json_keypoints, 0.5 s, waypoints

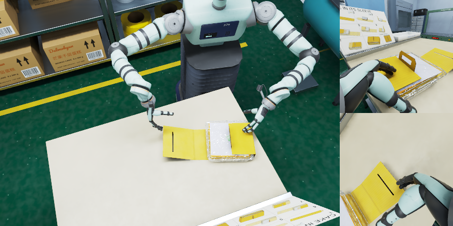R 579 -326 132, 25 82 -51, 22 -56 -80, 81, tips 13 -11 103, 18 89 104, 4 88 106. L 593 39 72, -16 -69 -71, -97 25 -2, 81, tips 13 11 103, 18 -89 104, 3 -90 105. Base. Camera 1300 -356 1335, -53 4 -84, 12 99 -3
{"right": {"points": [549.2, -424.4, 193.0, 568.4, -297.5, 171.7, 590.3, -354.1, 91.5], "thumb": [12.9, -10.7, 103.2], "index": [18.2, 88.6, 104.2], "middle": [3.7, 87.9, 105.7]}, "left": {"points": [612.8, 120.7, 156.9, 544.7, 51.1, 70.7, 642.0, 25.9, 72.8], "thumb": [12.8, 11.0, 103.0], "index": [17.5, -88.7, 104.0], "middle": [3.5, -89.8, 104.7]}, "base": [0.0, 0.0, 0.000]}

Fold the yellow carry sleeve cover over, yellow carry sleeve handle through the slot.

{"right": {"points": [541.2, -446.1, 111.0, 555.1, -317.8, 94.1, 588.4, -371.3, 15.6], "thumb": [12.8, -10.8, 103.3], "index": [18.1, 88.3, 104.2], "middle": [3.7, 89.5, 104.8]}, "left": {"points": [613.5, 121.4, 153.2, 543.7, 52.1, 68.0, 641.1, 27.0, 67.9], "thumb": [12.9, 10.9, 103.0], "index": [17.4, -88.5, 103.8], "middle": [-0.6, -84.6, 106.1]}, "base": [-0.1, 0.3, 0.000]}
